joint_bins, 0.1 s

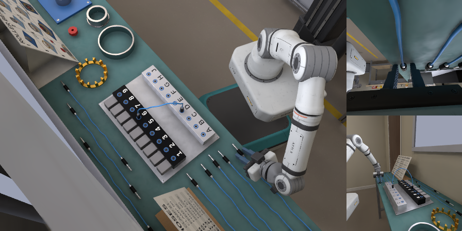R joints -65 37 103 -31 83 -26, 335 327 15, 23 -73 -64, 95 30 0, 25. Torso joints 412. Base. Camera 719 547 1195, -16 -35 -92, -93 37 2

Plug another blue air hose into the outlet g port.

128 128 128 128 128 128 0 128 128 128 128
